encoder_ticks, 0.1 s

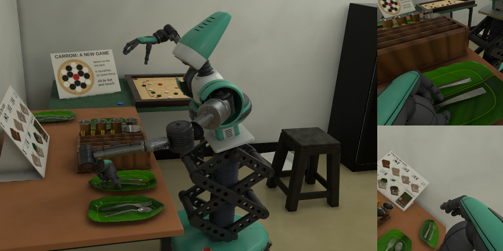R joints 136 116 -62 139 104 -73 20, 366 -335 355, 46 8 -88, 87 15 47, 96, tips 15 -12 123, 21 106 124, 4 106 125, -13 107 122, -28 104 102. L joints 94 48 -87 52 126 -105 -77, 513 329 19, -48 3 -88, 5 100 1, 11, tips 15 -28 124, 15 -64 125, 6 -43 74, -10 -40 66, -21 -39 60. Torso joints 135. Base. Camera 612 1768 816, -23 -90 -36, -97 23 4
3593,3364,1338,3631,3234,1222,2275,96,15,-12,123,21,106,124,4,106,125,-13,107,122,-28,104,102,3122,2599,1057,2644,3483,857,1176,11,15,-28,124,15,-64,125,6,-43,74,-10,-40,66,-21,-39,60,135,0,0,2048

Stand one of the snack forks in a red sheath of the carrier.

3593,3363,1338,3631,3234,1222,2275,96,15,-12,123,21,106,124,4,106,125,-13,107,122,-28,104,102,3122,2600,1057,2644,3484,856,1176,10,15,-29,124,15,-65,125,6,-44,73,-10,-40,65,-21,-39,60,135,0,0,2048
